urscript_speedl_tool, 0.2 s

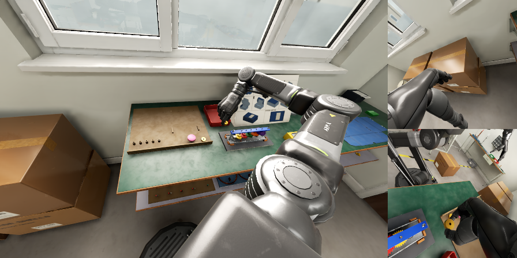R 201 428 462, 0 100 1, -69 0 -73, 10, tips 15 29 125, 15 64 125, 7 45 63, -10 42 56, -22 42 51. L -446 310 15, 0 100 0, 71 0 -70, 96, tips 15 12 123, 21 -106 124, 4 -106 125, -13 -107 122, -28 -104 102. Base. Head -46 41. Camera 557, 8 73 68, 99 -10 0

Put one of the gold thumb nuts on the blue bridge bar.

speedl(in_tool([0.153, -0.054, 0.011, -0.01, 0.00, -0.57]), a=5) # right
rq_move(255) # right
set_thumb([0.000, 0.000, 0.000]) # right
set_index([0.000, 0.000, 0.000]) # right
set_middle([0.000, 0.000, 0.000]) # right
set_ring([0.000, 0.000, 0.000]) # right
set_little([0.000, 0.000, 0.000]) # right
speedl(in_tool([0.000, 0.000, 0.000, 0.00, 0.00, 0.00]), a=5) # left
rq_move(0) # left
set_thumb([0.000, 0.000, 0.000]) # left
set_index([0.000, 0.000, 0.000]) # left
set_middle([0.000, 0.000, 0.000]) # left
set_ring([0.000, 0.000, 0.000]) # left
set_little([0.000, 0.000, 0.000]) # left
set_base([0.000, 0.000, 0.00])
set_head([0.00, 0.00])
